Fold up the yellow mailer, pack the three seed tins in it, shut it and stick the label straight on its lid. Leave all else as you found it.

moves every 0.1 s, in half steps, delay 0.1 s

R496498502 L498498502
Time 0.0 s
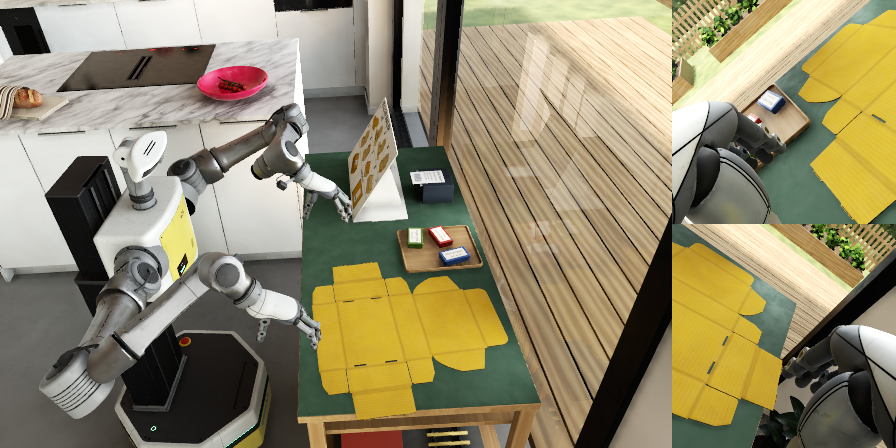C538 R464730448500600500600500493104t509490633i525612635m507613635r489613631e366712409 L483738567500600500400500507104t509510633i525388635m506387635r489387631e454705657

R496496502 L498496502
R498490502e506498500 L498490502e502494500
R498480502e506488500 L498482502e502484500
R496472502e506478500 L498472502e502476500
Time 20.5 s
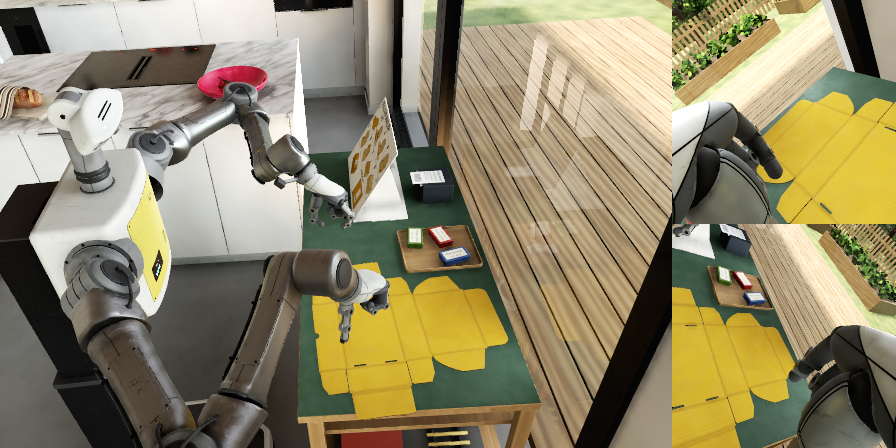C538 R505698432499600500568501573074t509490633i517612634m506547580r489544572e442678344 L490720532503599489404506526028t514481623i517420624m507453580r489456571e421671624

R508568575500464498500 L486594541494516495500t500496500e444534520
R508568577502464498500 L486596535494514497500t500497500i501505498m500500499r500500499
R508568577502466500500 L489598527496510500500t500501500i500501500m500499500r500501500
R510566575500466500500 L494594517496506500500t500500499m500500501
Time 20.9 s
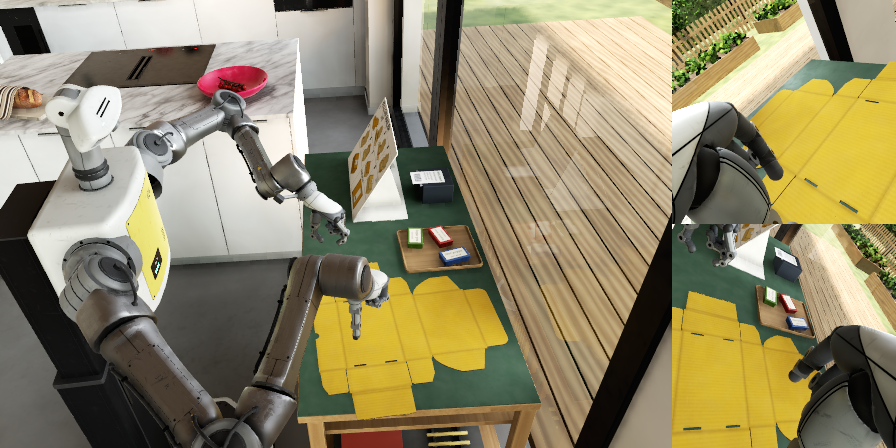C538 R508715450500600500543500590074t509490633i517612634m506547580r489544572e452689355 L487743541503599483408510538023t515478622i517424623m507453580r489456571e409679629

R508568575500464498500 L497586508t500499500m500500501
R508566575500464498500 L498552502500500498500i500499500
R506566573502464500500 Lr500499500
R509568571502466498500
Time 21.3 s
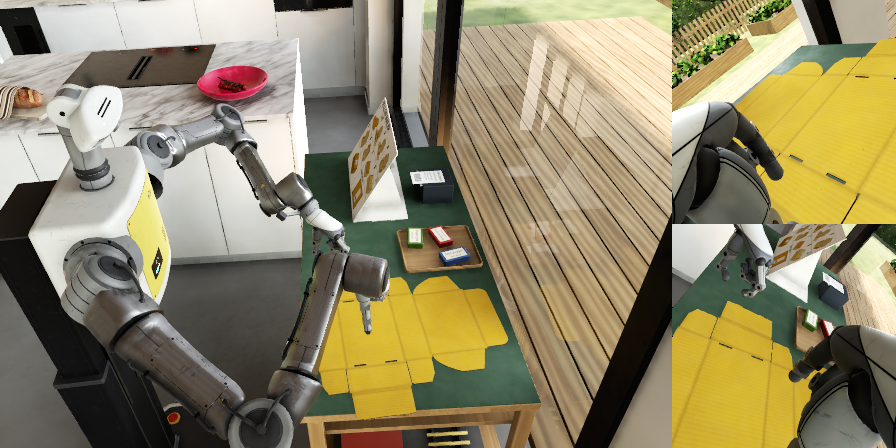C538 R510730467500600499517501599074t509490633i517612634m506547580r489544572e460698369 L486758543504598482409510540024t515478622i517422624m507453581r489457571e405690627

R507572569502468498500
R506580561500472498500
R507586549500478498500
R503588528500486498500
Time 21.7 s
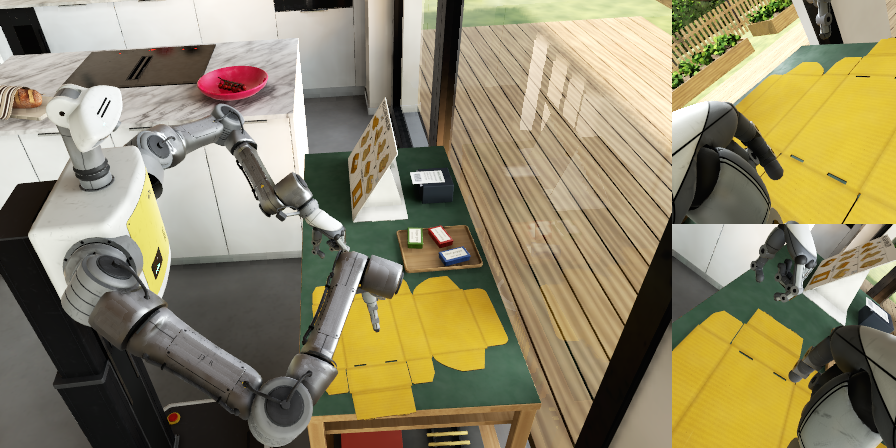C538 R512747482500600500494500600074t509490633i517612634m506547580r489544572e466705384 L486758543504598483409511540024t515477622i517421624m507453581r489456571e405690627

R501582512500492498500 L496498498
R498550500
R498516498
hold
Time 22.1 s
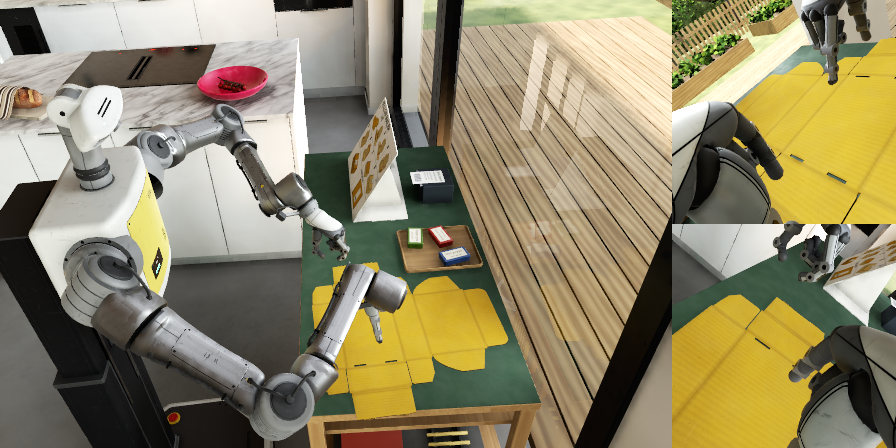C538 R513761485500600499488501599074t509490633i517612634m506547580r489544572e465711391 L486758543504598483409511540024t515477622i517421624m507453581r489456571e405690627

hold
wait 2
R496496496 L498496496
hold
hold
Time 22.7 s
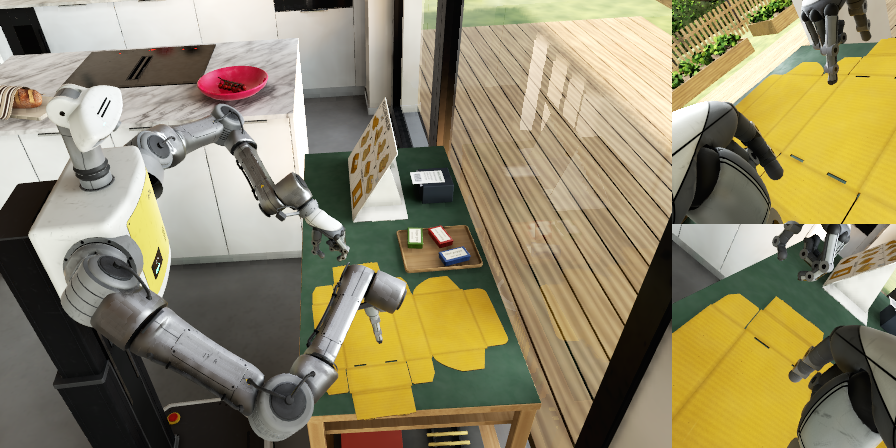C538 R513761485500600500489501599074t509490633i517612634m506547580r489544572e465712391 L486758543504598483409511540024t515477622i517421624m507453581r489456571e405690627

hold
R498498498
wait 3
Le490526495
Le477554490
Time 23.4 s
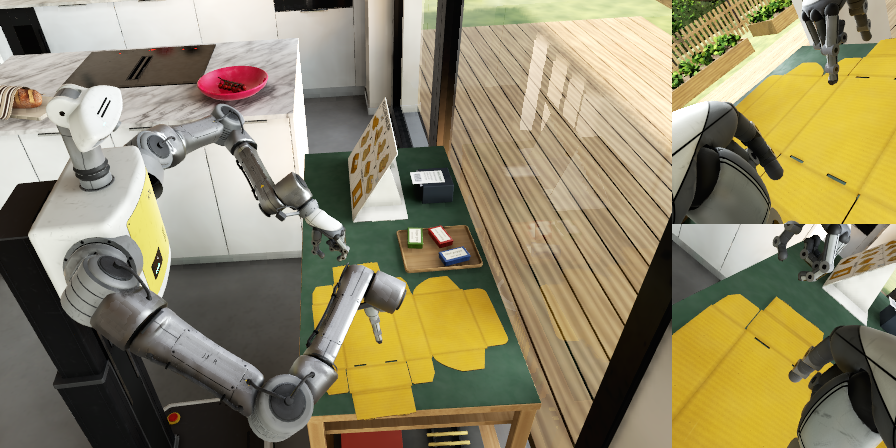C538 R512761484500600500489501599074t509490633i517612634m506547580r489544572e465712390 L486758543504598483409511540024t515477622i517421624m507453581r489456571e405690627

Le471568485
Le472572481
Le473578473
Le471582467
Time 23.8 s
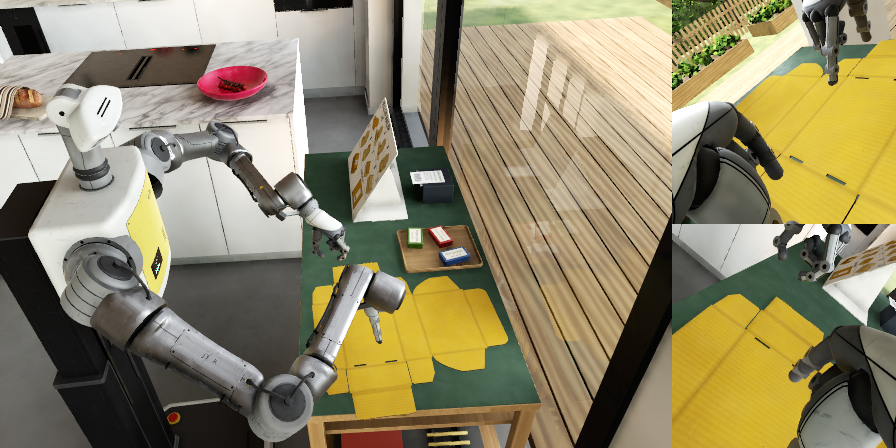C538 R512761484500600500489500599074t509490633i517612634m506547580r489544572e465712390 L486758543504598482409511540024t515477622i517421624m507453581r489456571e399703625

Le472584459
Le480570462
hold
hold
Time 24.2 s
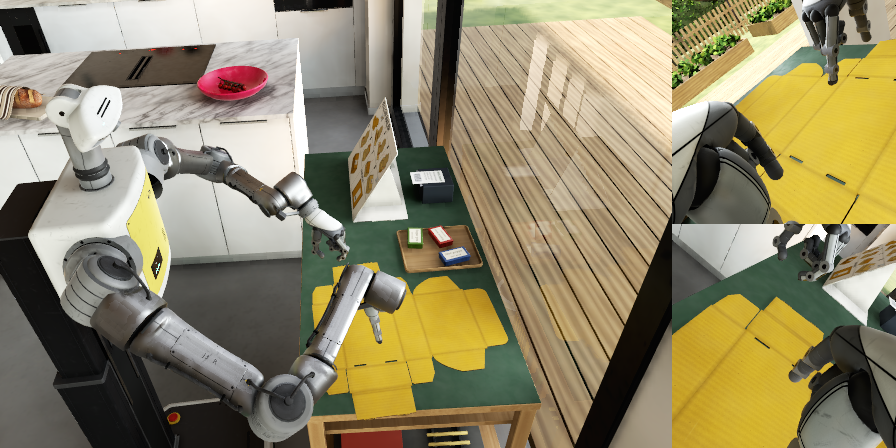C538 R512761484500600500489500599074t509490633i517612634m506547580r489544572e465712390 L486758543504598482409511540024t515477622i517421624m507453581r489456571e393719618

hold
L498498498
hold
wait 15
R494542501 L496514500
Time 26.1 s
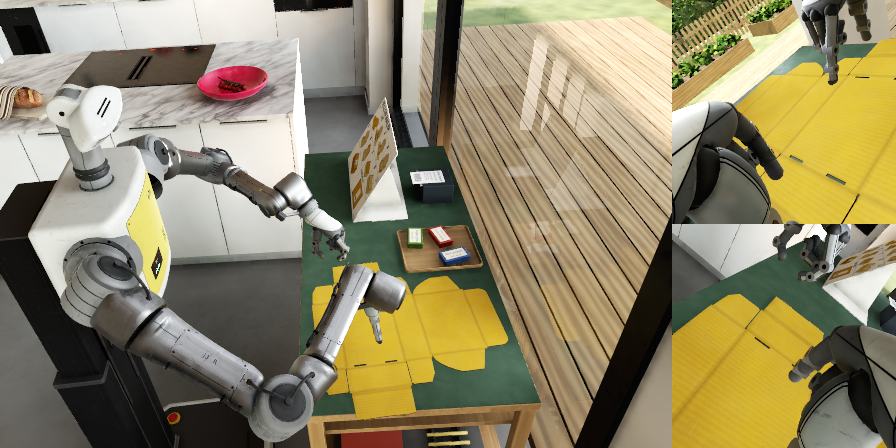C538 R512761484500600500489501599074t509490633i517612634m506547580r489544572e465712390 L486758543504598483409511540024t515477622i517421624m507453581r489456571e393720617

R490586503 L496528500
R490596503500502500500 L496534502
R494578501 L496532502
R496558500 L496530500
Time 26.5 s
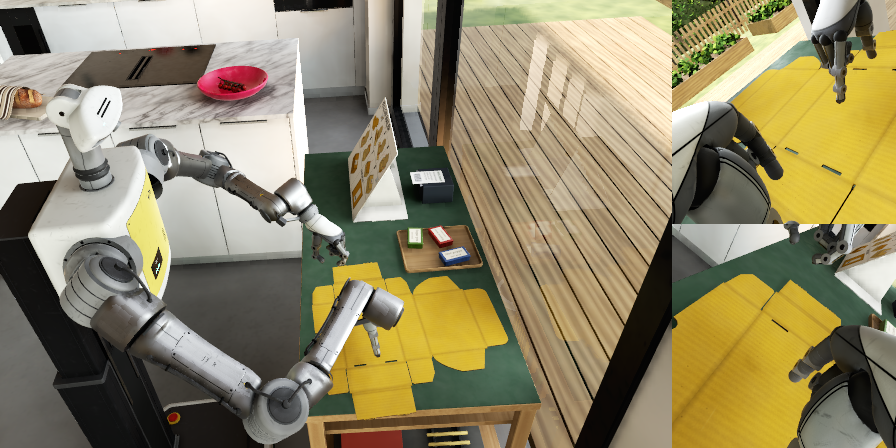C538 R511777485500600499489500599074t509490633i517612634m506547580r489544572e462718393 L486764543504598483409511540024t515477622i517421624m507453581r489456571e391722616

R498538500 L494528499
R498520500 L496524500
L498524502
R498516498 L500524502
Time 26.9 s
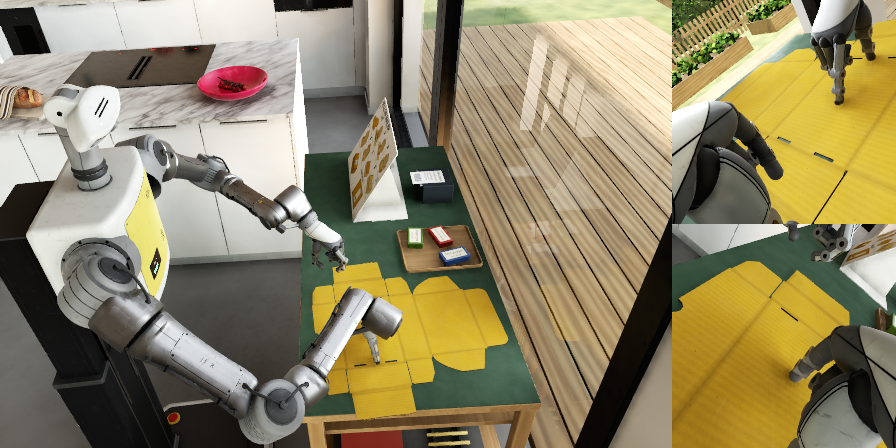C538 R511782485501600501489499599075t509489633i516613634m506547580r489544572e460721395 L485770543504598483409511540024t515477622i517421624m507453581r489456571e389725614

L500522502
R498516498498500502500t500502501 L500512500500502500500
Ri500499500
L500500498500500500500
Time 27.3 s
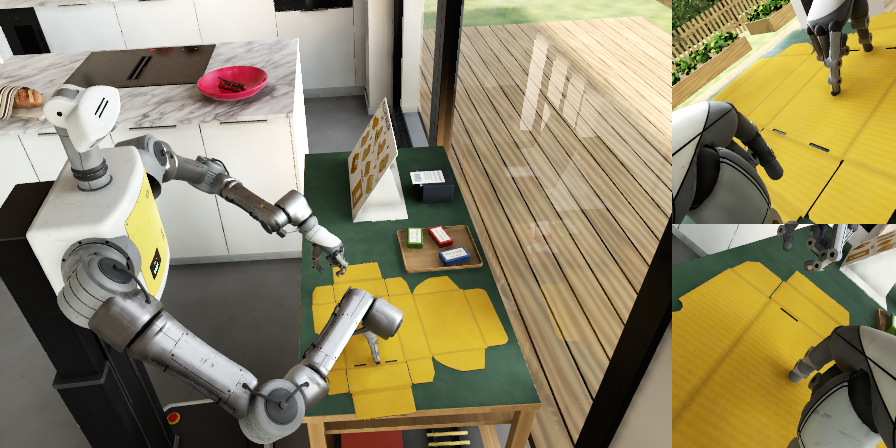C538 R511782486500600501489499599075t509489633i516612634m506547580r489544572e460721395 L485774544504598483409511540024t515477622i517421624m507453581r489456571e388726613

Rt500503501i500498501
Ri500496501
Ri500494502 L500498500
Ri500493502 L500502500
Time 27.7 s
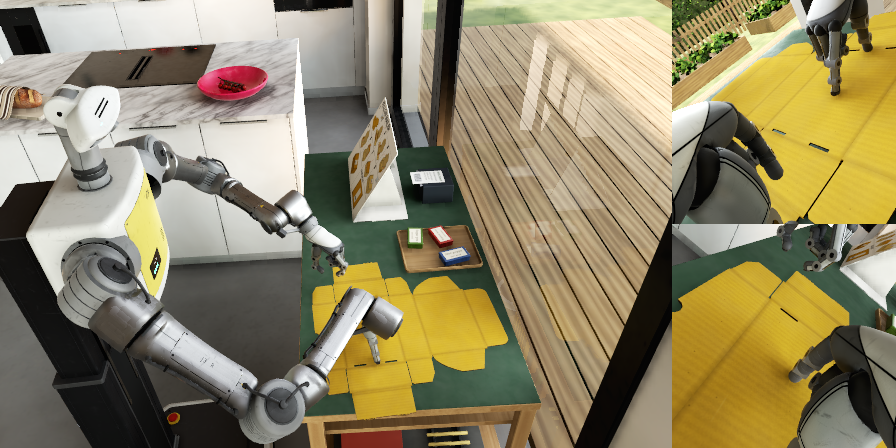C538 R511782486500600501489499599075t509488633i517612634m506547580r489544572e460721395 L485774544504598482409511540024t515477622i517421624m507453581r489456571e388726613

R496520496t501504501i500491502 L500524498
R496522496i500490502 L501546494
R498524496t501505502i500489503 L501550494
R498526496t501506502i501488503 L501540492
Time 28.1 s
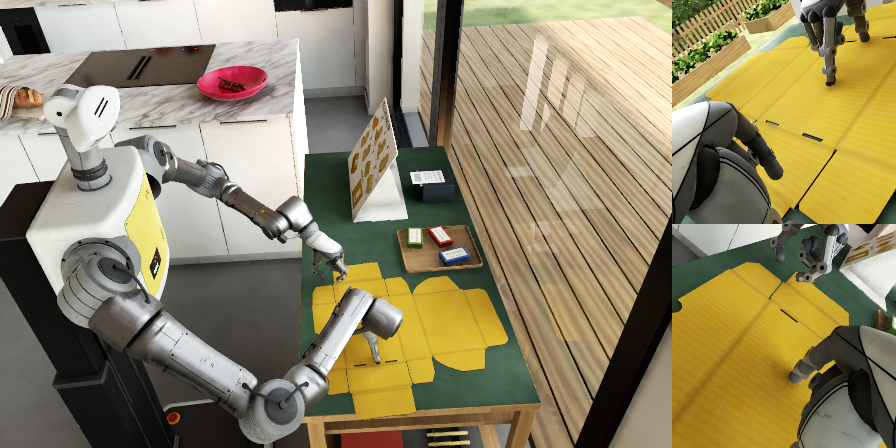C538 R511782486501600501489499599076t508487632i516611634m506547580r489544572e460721395 L485780543503598482409510540024t515477622i517421624m507453581r489456571e387728612

Rt501507502i501487503 L501522486
Rt501508502 L503506476
L504500478
Rt501509503 L504500484
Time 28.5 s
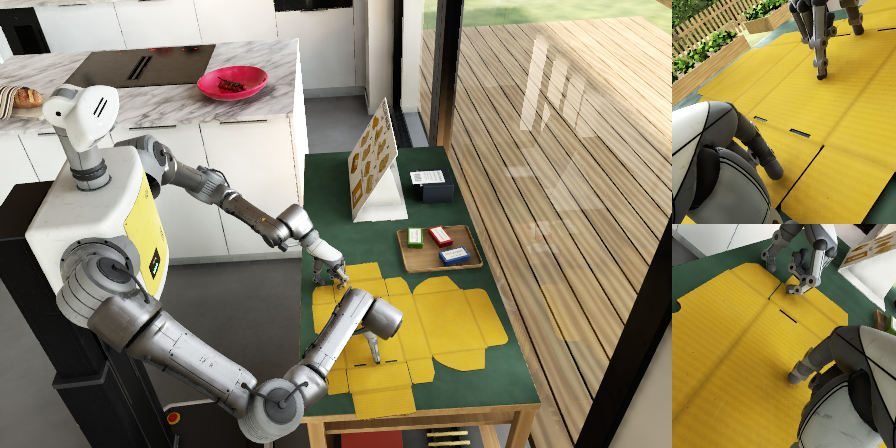C538 R511782486501600502489498599076t508487632i517610635m506547580r489544572e460721395 L485784540504598483409511540025t515478622i517421624m507453581r489456571e387732608

Rt501510503i500488503 L499498486
Rt502511503 L497496488
L499492490t501496500
Rt502512503 L499486490
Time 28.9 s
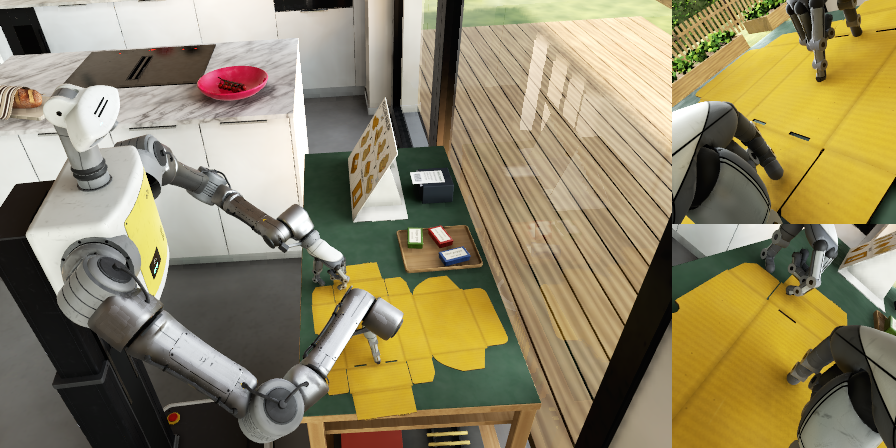C538 R511782486500600502489498599075t508487632i517609635m506547580r489544572e460721395 L485783539504598483409510541027t515481623i517421624m507453581r489456571e388733607

L499480490t501495499
L499476488t501494499
Rt502512503i499488502 L501472486t501493499
L502470482t501493499
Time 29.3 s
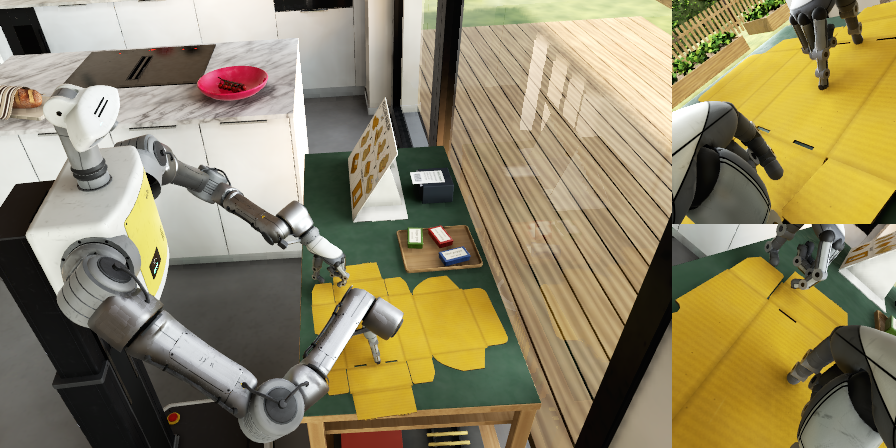C538 R511782486501600502489498599075t508487632i517610635m506547580r489544572e460721395 L485779539504598483409510541027t515481623i517421624m507453581r489456571e389732608

Rt501510502 L502470478t502492498
L503474474
Rt501509502 L503476472t502491499
Rt501508502 L503480476498498500500
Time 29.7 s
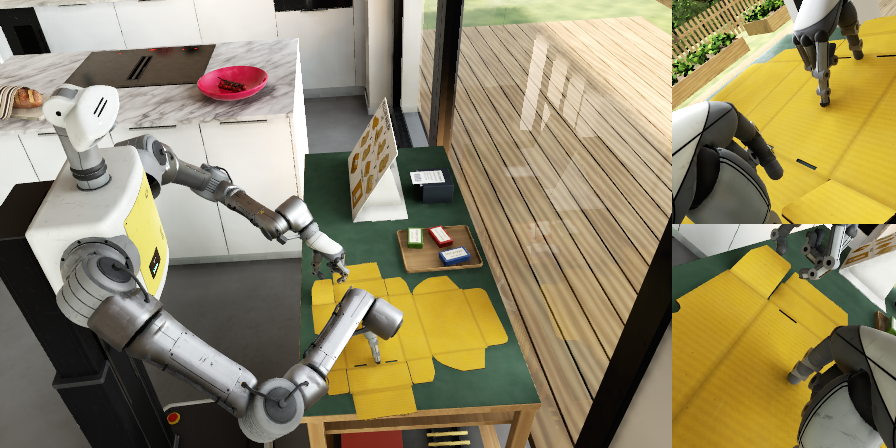C538 R511782486501600502489498599075t508487632i517610635m506547580r489544572e460721395 L485774536504598483409510541027t515480621i517421624m507453581r489456571e391731608

Rt501507502 L497490508493498491500t502490500
L494508542488498485500
L493546550486500480500t500498500
L494574534488500481500t499505501
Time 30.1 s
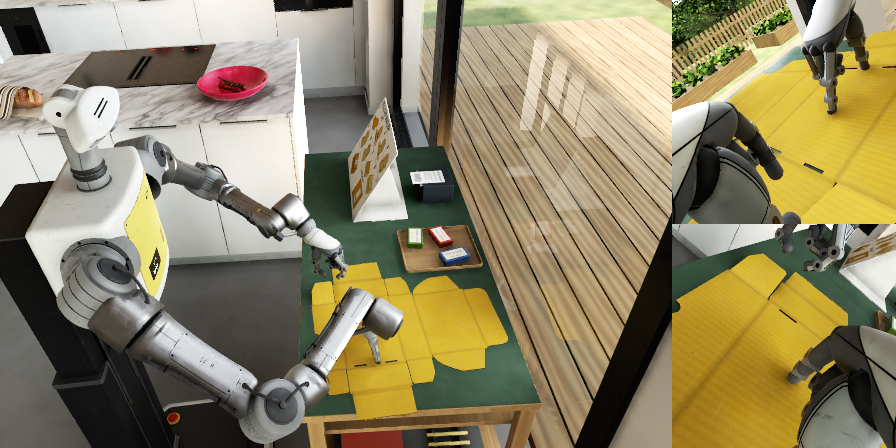C538 R511782486501600502489498599075t508487632i517610635m506547580r489544572e460721396 L485773540510597477410519539017t516471621i517421624m507453581r489456571e387730610

L499558508493498487500t499506501
L501522488
L503502474498500498500
L504496466498500498500t500501500
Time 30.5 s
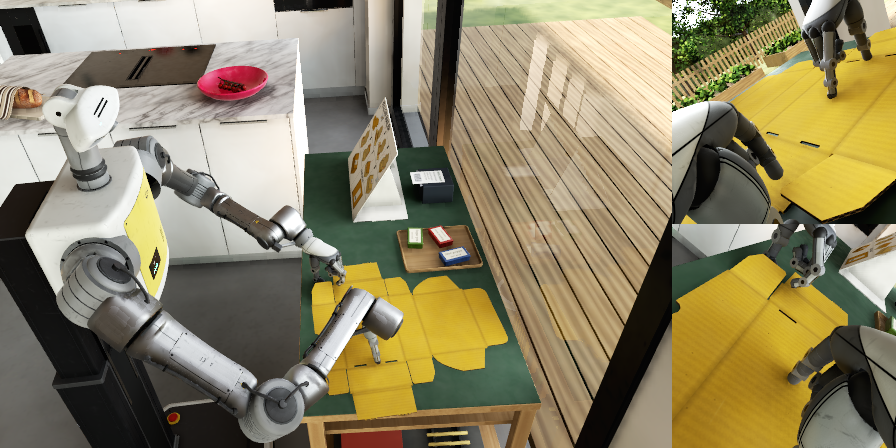C538 R511782486501600502489498599076t508487632i517610635m506547580r489544572e460721395 L485782541518595473412527538023t515476622i517421624m507453581r489456571e378734607

L505484470502500502500
L505470474507500511500
L508456467512500515500
L509452455514500520500
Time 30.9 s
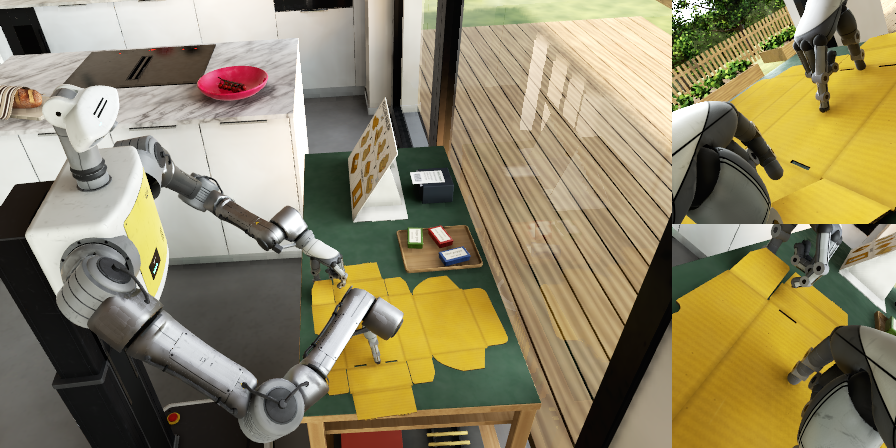C538 R511782486501600502489498599076t508487632i517610635m506547580r489544572e460721396 L486778534514596476411523539024t515478622i517421624m507453581r489456571e382737605

L510460439516500524500
L512472427516500524500
L511492419512500517500
L511510419507500511500
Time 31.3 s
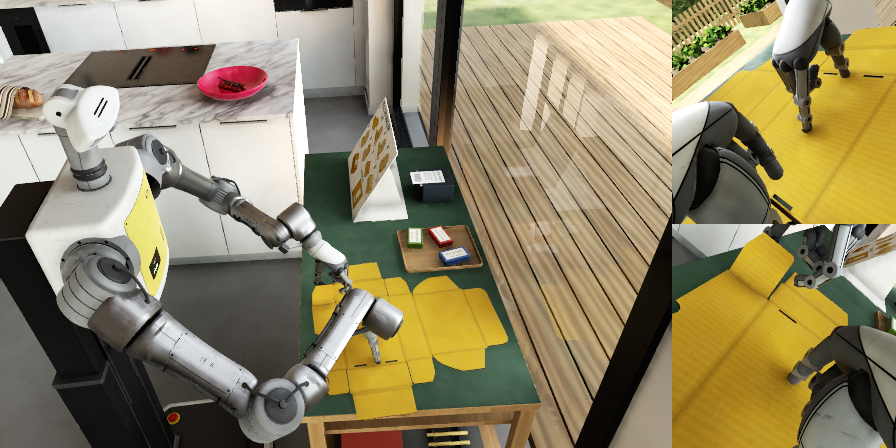C538 R511782486500600502489498599076t508487632i517610635m506547580r489544572e460721396 L487771524500599485409506540024t515478622i517421624m507453581r489456571e399737599

L507528430500502502500
L506538446496500496500
Ri499488503 L502538464495500493500
L502534478497500494500t500499500
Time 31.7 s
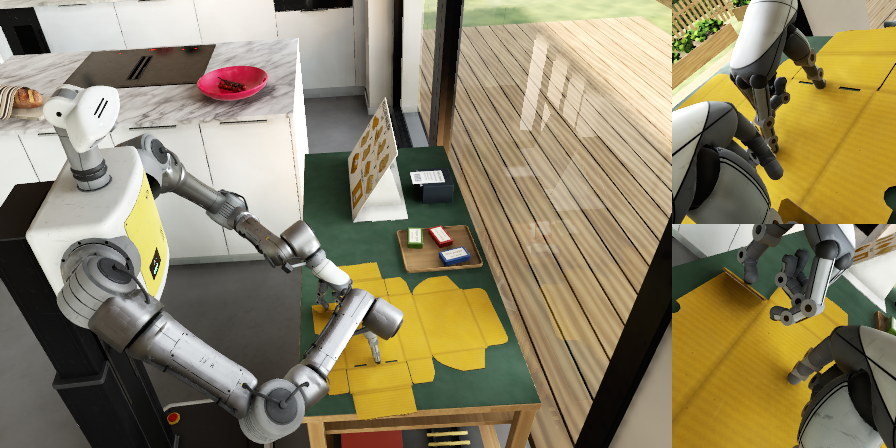C538 R511782486501600502489498599076t508487632i517610635m506547580r489544572e460721396 L488777508498599486409504540024t515478622i517421624m507453581r489456571e406743588

L501528488496500496500
Ri499488502 L501512492
L501468492500500498500
Ri499489502 L503424492
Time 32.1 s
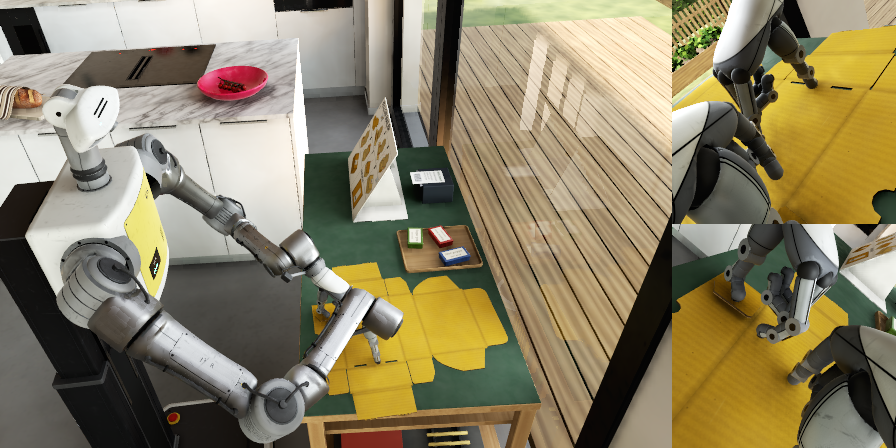C538 R511782486501600502489498599075t508487632i516609635m506547580r489544572e460721396 L489781505500599484409507540024t515477622i517421624m507453581r489456571e403745584

L504404502
L508408519
Ri499488503 L519432548498500500500
L530460576
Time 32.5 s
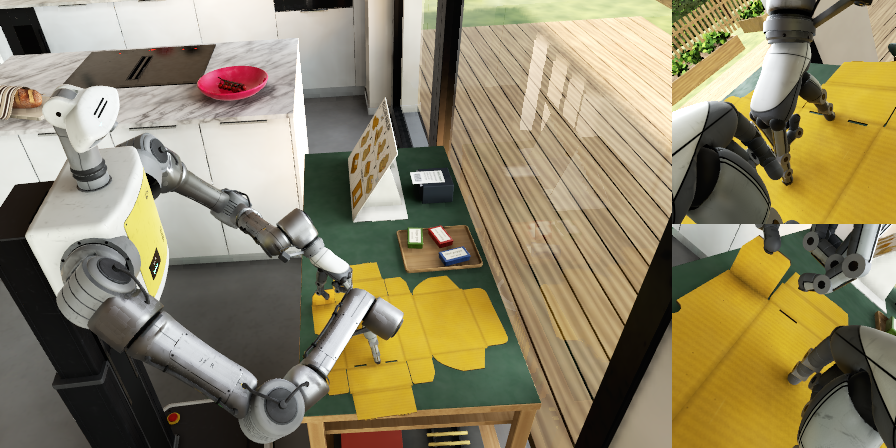C538 R511782486501600502488498599075t508487632i516610635m506547580r489544572e460721396 L490761507501599484409508540024t515477622i517421624m507453581r489456571e410741587

Ri499488502 L539482591498500500500
L542492593498500498500
Ri499489502 L542498593
L545502589498500498500
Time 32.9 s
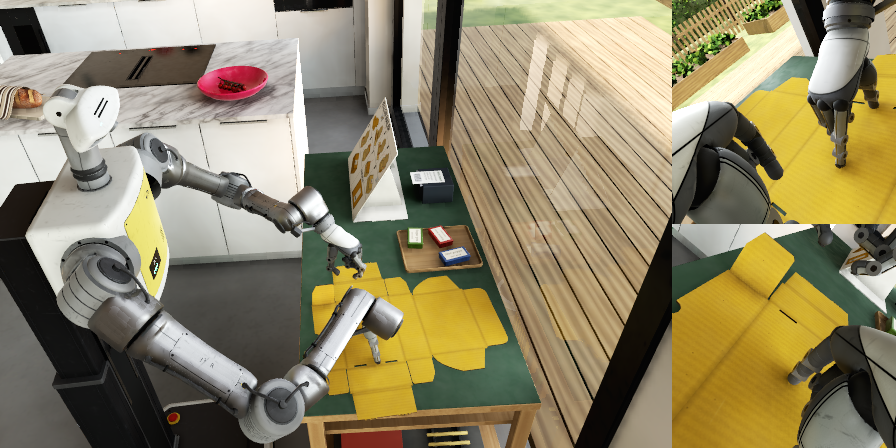C538 R511782486501600502488498599075t508487632i516610635m506547580r489544572e460721395 L498758526502599483409509540024t515477622i517421624m507453581r489456571e409733599

L556512578
L570522564
L580532545500500498500
L585540529
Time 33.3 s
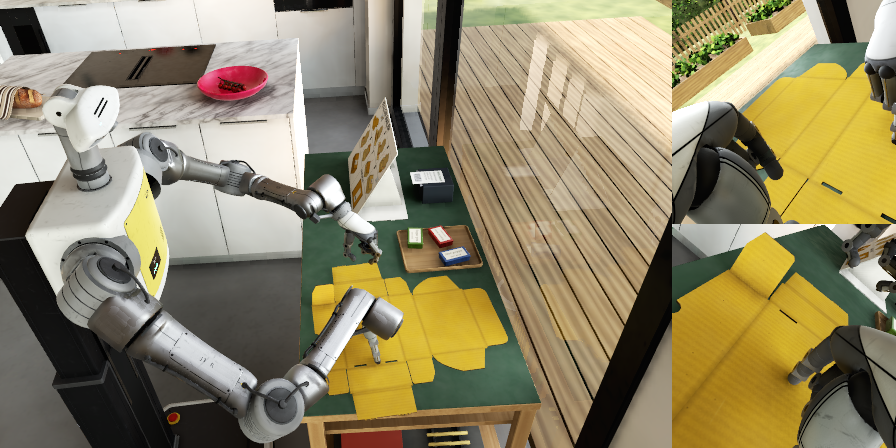C538 R511782486501600502488498599075t508487632i516610635m506547580r489544572e460721395 L509760541503598482409510540024t515477622i517421624m507453581r489456571e411725606

L588542521
L588542519
L585542517
Ri500488503 L575538516
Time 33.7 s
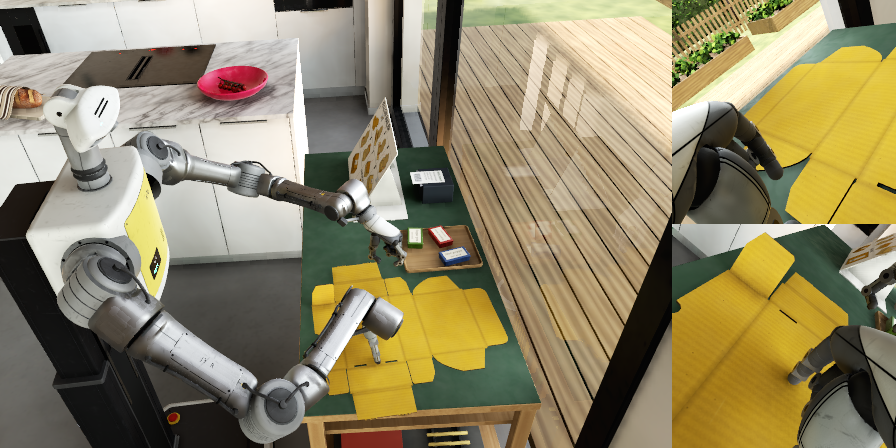C538 R511782486501600502488498599075t508487632i516610635m506547580r489544572e460721395 L530770548503598482409510541024t515477622i517421624m507453581r489456571e422723600

L543524509
L514508501
hold
Ri499489502
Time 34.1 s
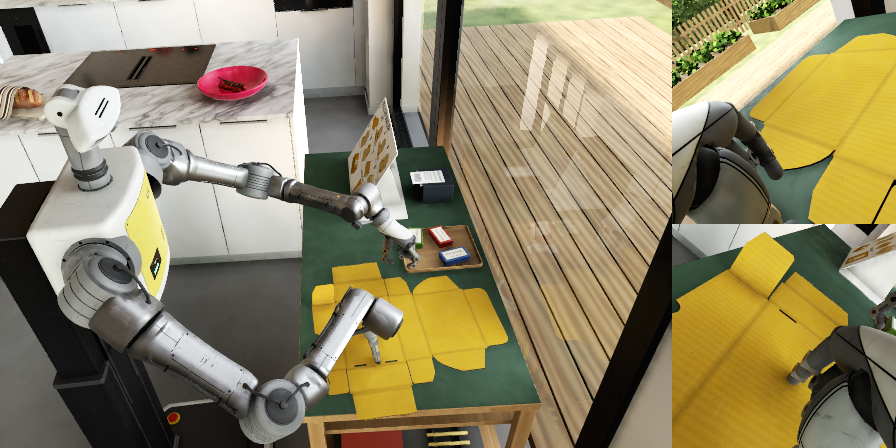C538 R511782486501600502489498599075t508487632i517609635m506547580r489544572e460721395 L537774549503598482409510540024t515477622i517421624m507453581r489456571e430722594

hold
hold
L502502498
L504504498
hold
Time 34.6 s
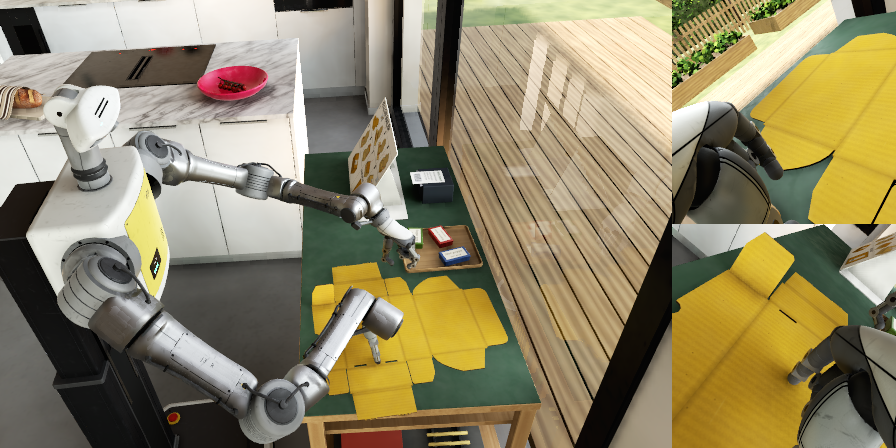C538 R511782486501600502489498599075t508487632i516610635m506547580r489544572e460721395 L538774549504598482409511540024t515477622i517421624m507453581r489456571e430722594

hold
L500500498
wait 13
Ri500488503
hold
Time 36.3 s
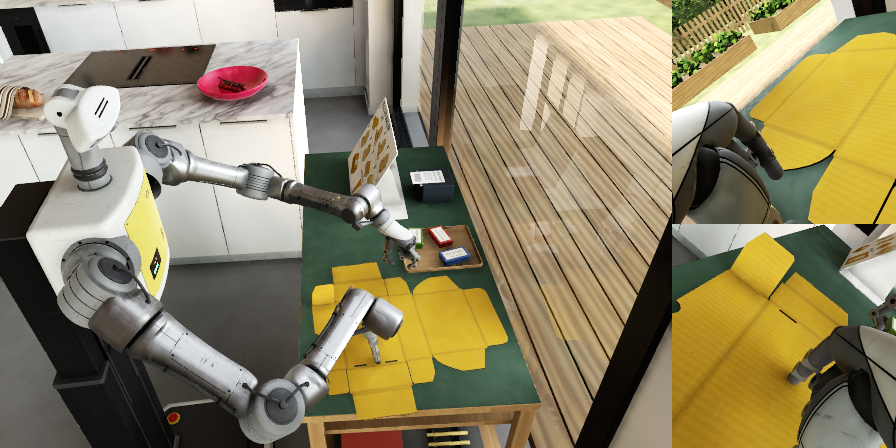C538 R511782486501600502489498599075t508487632i516610635m506547580r489544572e460721395 L538775549504598482409511540024t515477622i517421624m507453581r489456571e430722594

Ri500488502
hold
Ri500489502 L500508498
L498530496500498500500
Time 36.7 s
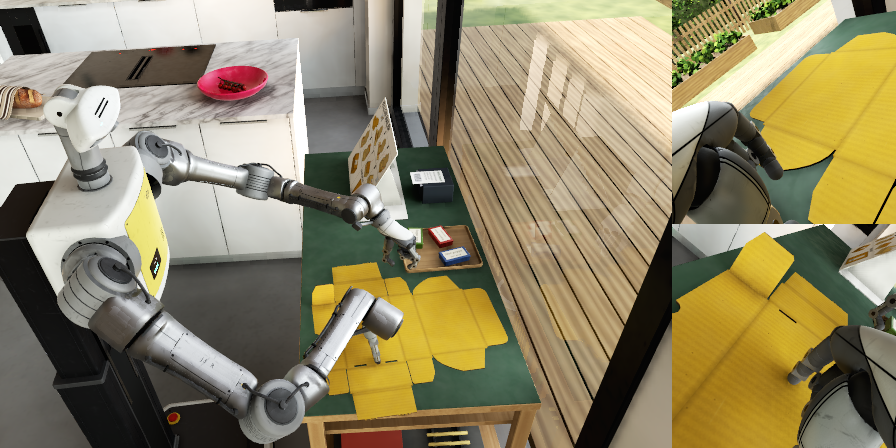C538 R511782486501600502489498599075t508487632i516610635m506547580r489544572e460721395 L538775549504598482409511540024t515477622i517421624m507453581r489456571e430722594

Ri500488503 L497546494
L499546494
L501532490
L502516482
